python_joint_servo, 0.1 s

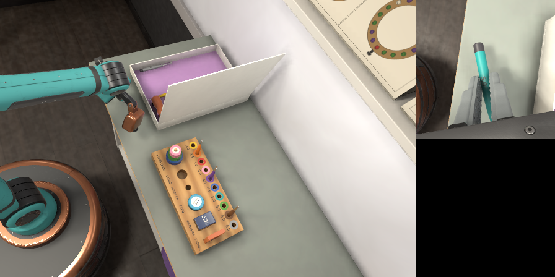R joints 0 -15 129 28 57 67, 516 86 837, 19 39 -90, 96 12 25, 12. Camera 230 -516 1743, 43 25 -87, 74 -64 18
arm.servo_j([0.001, -0.254, 2.254, 0.481, 0.992, 1.166])
arm.gripper.move(0.012)

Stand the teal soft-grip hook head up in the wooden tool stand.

arm.servo_j([0.121, -0.337, 2.289, 0.419, 0.966, 0.934])
arm.gripper.move(0.009)
